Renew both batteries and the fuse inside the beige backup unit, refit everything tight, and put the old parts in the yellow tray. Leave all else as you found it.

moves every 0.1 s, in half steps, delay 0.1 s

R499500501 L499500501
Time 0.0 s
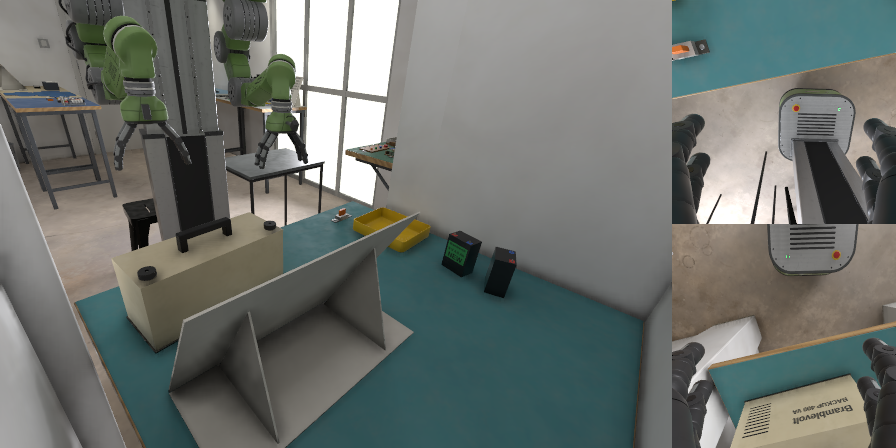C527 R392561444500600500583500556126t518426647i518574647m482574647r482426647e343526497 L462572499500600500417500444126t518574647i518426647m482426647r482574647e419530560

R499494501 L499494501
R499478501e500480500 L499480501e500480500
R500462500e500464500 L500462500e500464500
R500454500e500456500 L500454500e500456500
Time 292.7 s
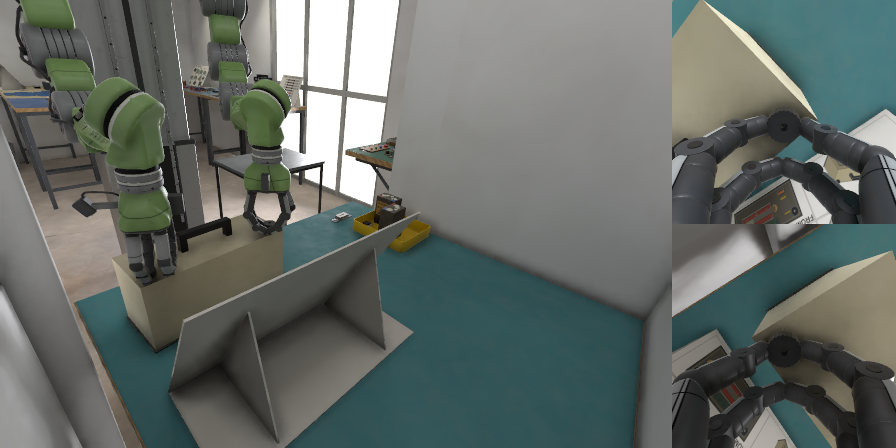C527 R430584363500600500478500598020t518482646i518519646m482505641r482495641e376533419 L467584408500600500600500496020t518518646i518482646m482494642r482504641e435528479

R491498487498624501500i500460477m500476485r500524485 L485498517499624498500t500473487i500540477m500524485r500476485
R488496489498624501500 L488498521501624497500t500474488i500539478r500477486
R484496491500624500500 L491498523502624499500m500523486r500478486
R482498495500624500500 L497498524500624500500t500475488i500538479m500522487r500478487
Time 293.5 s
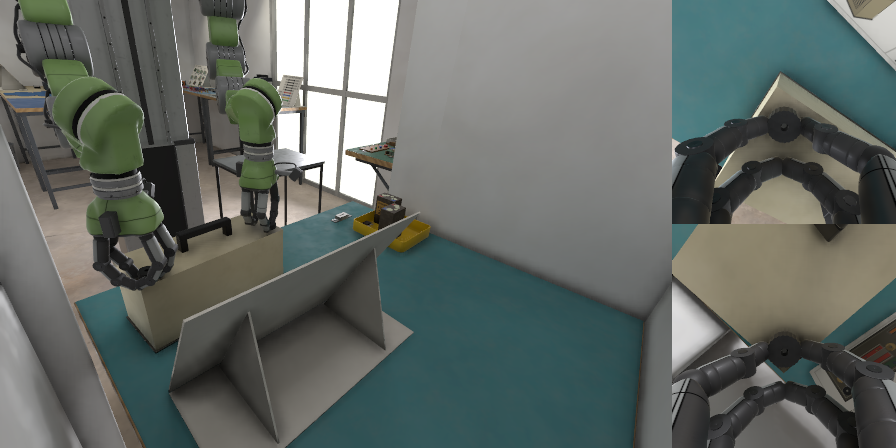C527 R425584357500600500600500501020t518483646i518519646m482505641r482495641e375535416 L463584414500600500475500403020t518518646i518482646m482494642r482504641e432525485

R484498516500624500500t501527486 L519498516500624500500m500519489
R486498519501622502500t501527487i500461479m500478487r500522487 L521498512500622500500
R489498520500618500500i500462479 L520498508499620498500
R494498519500606500500 L519498504499608498500
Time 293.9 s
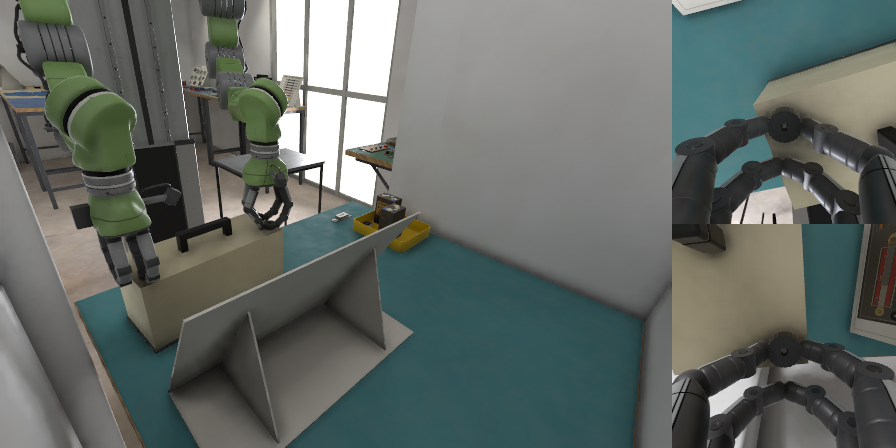C527 R421584359500600499563500423020t518483646i518519646m482505641r482495641e373538418 L465584417500600500409500458021t518518646i518482646m482494642r482504642e432522487

R497498514502568499500t500526488i500463480m500479488r500521488 L514498503500568500500
R500498507502528499500 L506498501500526500500
Rt500525488i500464481m500480489r500520488
Rt500524488i500465482m500482489r500519489
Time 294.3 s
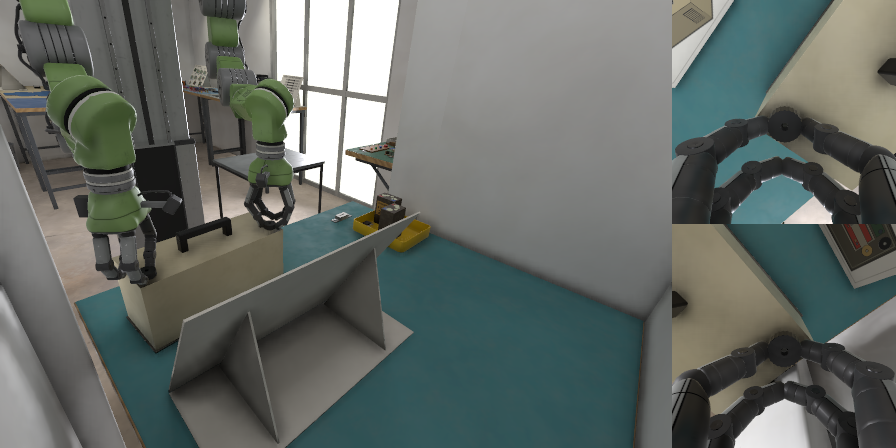C527 R420584362500600500517500401020t518483646i518519646m482505641r482495642e372539420 L468584418500600500400500509021t518518646i518482646m482494642r482504642e433520487

R501498502500496500500t500518493i500473489m500486493r500514493 Lt500482493i500527488m500515492r500485492
R501498502500492500500t500506498i500490497m500495498r500505498 L500498500500494500500t500494498i500510497m500505498r500495498
R501498502500482500500t500499500i500501500m500501500r500499500 L498498501500482500500t500501500i500499500m500499500r500501500
R504498495500450500500t500499500 L493498500499448498500t500501500m500499500r500501500
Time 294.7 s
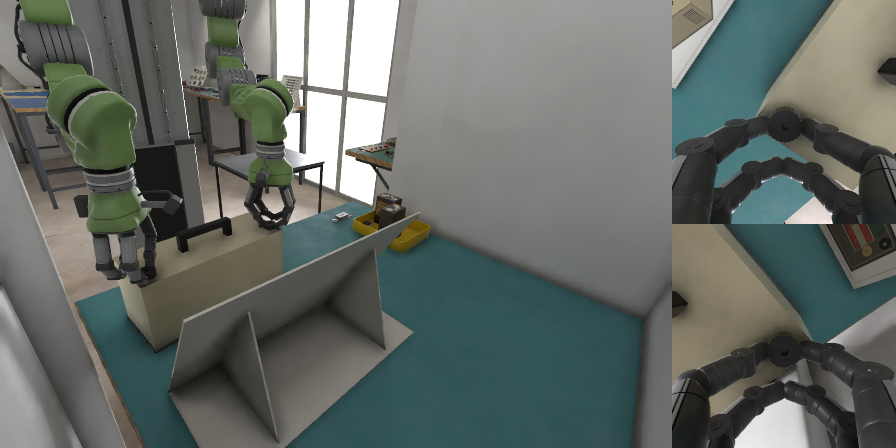C527 R420584362500600500519500402021t518482647i518519647m482506642r482495642e372539419 L468584418500600500400500508021t518519646i518482646m482493642r482504642e433520487

R506498491500414500500t500498500i500501500m500501500r500499500e504496492 L487498499499412498500t500501500i500498500m500499500r500501500e494506502
R509498489500390500500t500498500i500501500m500502500r500498500e511492485 L483500497500390500500t500501500i500498500m500498500r500502500
R512498489500382500500t500496500i500504500m500507501r500493501e514488485 L483498493498380501500t500503499i500496500m500493501r500507501
R513498491500378500500i500504500m500511503r500488503e514486485 L485498489500378500500t501504499i500497500m500489502r500513503
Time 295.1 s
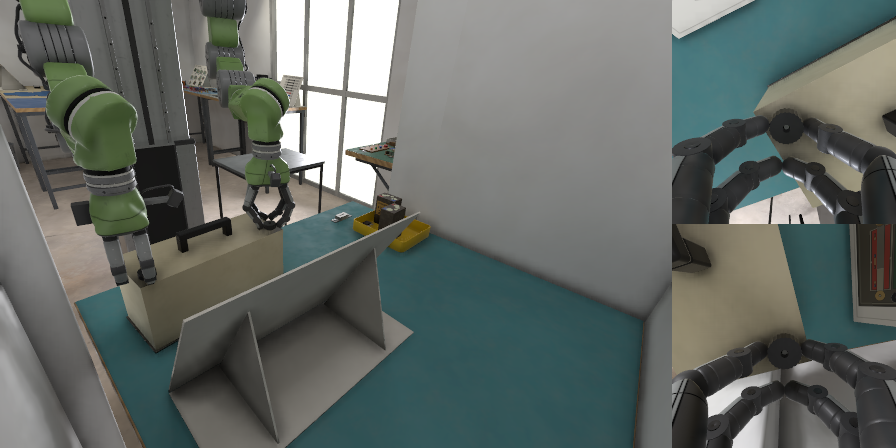C527 R422584360500600500566500425026t518479647i518522647m482508642r482492642e373538418 L466584417500600500411500455027t518522647i518479647m482491643r482507642e432522487

R515500497500376500500t500498500i500502500m500512503r500488503e514488488 L486500487500376500500m500489503r500513503
R517500500500376500500i500499500m500510503r500490503e513488491 L493500486500376500500t500500501m500491503r500510503
R518498505500378500500i500499500e514488493 L497498485500376500500t500498501r500506502
R517498507500376500500m500504501e511488498 L500498483500376500500m500497501r500504501
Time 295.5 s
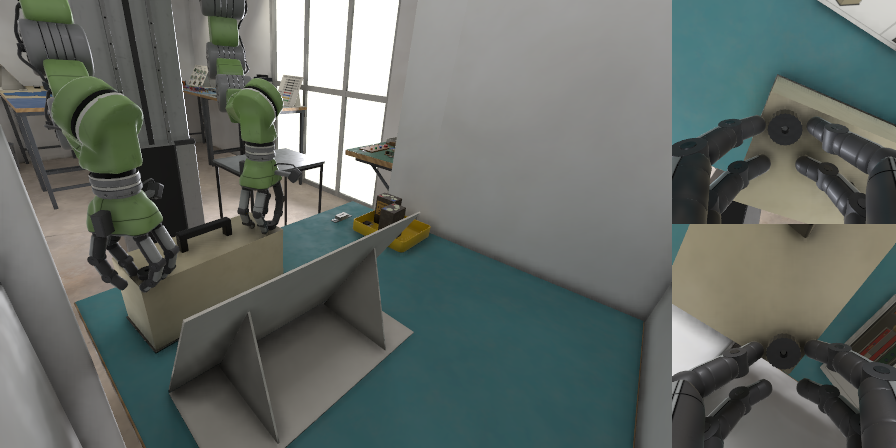C527 R425584358500600500600500504032t518476647i518524647m482520645r482480645e376536416 L463584414500600500478500402033t519526646i518477647m482480646r482520645e432524485

R515498511500376500500r500498501 L503498483498376501500t500499500
R513498515500376500500 L508498487497376499500m500499500
R511498519500376500500r500499500 L512498489500376500500
R505498521500376500500 L514498493500376500500m500499500
